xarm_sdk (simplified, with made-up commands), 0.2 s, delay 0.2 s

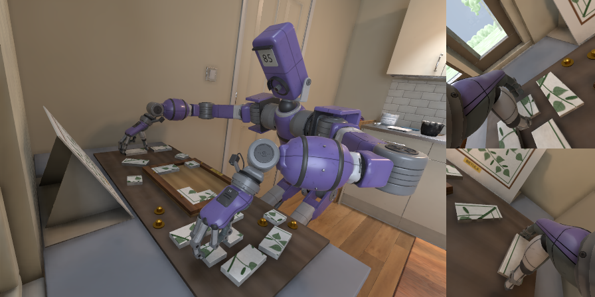R 641 -432 27, 0 0 -100, 99 15 0, 96, tips 15 -11 123, 24 105 125, 6 105 126, -10 40 66. L 619 284 43, 0 0 -100, -99 -15 0, 56, tips 15 -11 124, 24 -82 126, 6 -83 125, -10 -40 66. Base. Camera 838 597 383, -54 -79 -30, -84 54 11
right.set_servo_cartesian([640.8, -432.0, 26.8, -179.9, 0.1, 98.7])
right.set_gripper_position(850)
right.move_thumb(14.9, -11.2, 123.3)
right.move_index(24.1, 105.1, 124.5)
right.move_middle(6.2, 105.3, 125.5)
right.move_ring(-10.3, 40.4, 65.7)
left.set_servo_cartesian([618.6, 283.7, 43.0, 179.8, 0.1, -81.5])
left.set_gripper_position(497)
left.move_thumb(15.2, -11.1, 124.3)
left.move_index(23.7, -82.0, 125.6)
left.move_middle(6.0, -82.5, 125.1)
left.move_ring(-9.9, -40.1, 66.1)
base.move(0.0, 0.0, 0.0)

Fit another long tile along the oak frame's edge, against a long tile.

right.set_servo_cartesian([640.9, -432.1, 24.8, -179.8, 0.2, 98.5])
right.set_gripper_position(834)
right.move_thumb(14.9, -6.7, 124.3)
right.move_index(24.1, 100.1, 125.5)
right.move_middle(6.2, 100.3, 125.5)
right.move_ring(-10.3, 40.2, 65.3)
left.set_servo_cartesian([618.6, 283.6, 43.1, 179.8, 0.1, -81.5])
left.set_gripper_position(498)
left.move_thumb(15.3, -11.0, 124.3)
left.move_index(23.8, -82.2, 125.6)
left.move_ring(-10.2, -40.1, 66.5)
base.move(-0.2, 0.1, 0.0)
